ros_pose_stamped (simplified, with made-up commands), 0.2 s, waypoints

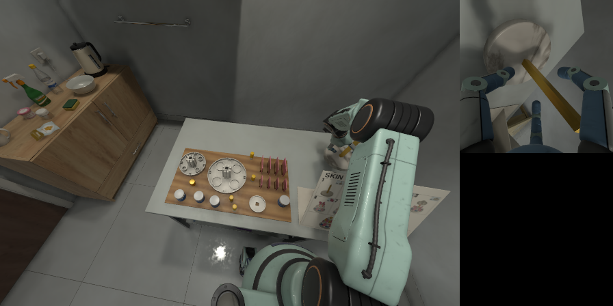R 606 -325 890, 9 -63 -77, 12 -76 64, 80, tips 0 -48 147, 41 24 146, -41 24 146. Base. Camera 39 220 1559, 55 8 -83, 14 -99 0
pose: {position: {x: 0.6064, y: -0.3251, z: 0.8900}, orientation: {x: 0.938, y: 0.071, z: 0.024, w: 0.338}}
gripper: {position: 0.0796}
thumb: {thumb_x: 0.0000, thumb_y: -0.0482, thumb_z: 0.1468}
index: {index_x: 0.0412, index_y: 0.0236, index_z: 0.1464}
middle: {middle_x: -0.0414, middle_y: 0.0238, middle_z: 0.1465}
base: {forward: 0.0000, left: 0.0000, turn_left: 0.000}

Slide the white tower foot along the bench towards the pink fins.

pose: {position: {x: 0.6064, y: -0.3251, z: 0.8900}, orientation: {x: 0.937, y: 0.071, z: 0.025, w: 0.341}}
gripper: {position: 0.0795}
thumb: {thumb_x: 0.0000, thumb_y: -0.0483, thumb_z: 0.1468}
index: {index_x: 0.0412, index_y: 0.0244, index_z: 0.1465}
middle: {middle_x: -0.0412, middle_y: 0.0243, middle_z: 0.1465}
base: {forward: -0.0001, left: 0.0000, turn_left: 0.000}
